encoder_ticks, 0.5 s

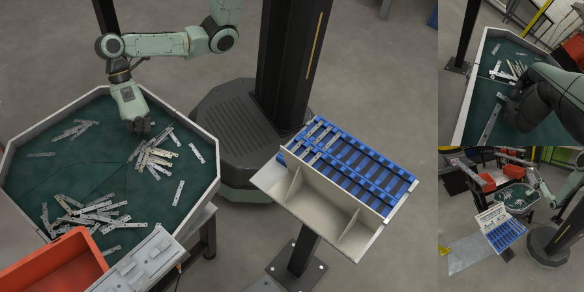R joints 2 6 103 40 -104 -78, 480 114 5, 1 4 -100, 5 100 4, 0, tips 23 43 129, 25 69 130, 8 52 82, -13 49 73. Torso joints 452. Base. Camera 620 923 1010, -26 -52 -81, -89 45 -1
2076,2111,3217,2508,867,1158,0,23,43,129,25,69,130,8,52,82,-13,49,73,452,0,0,2048

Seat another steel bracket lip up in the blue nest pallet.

2076,2125,3265,2520,820,1201,0,23,48,126,26,64,128,8,53,76,-13,50,69,452,0,0,2048
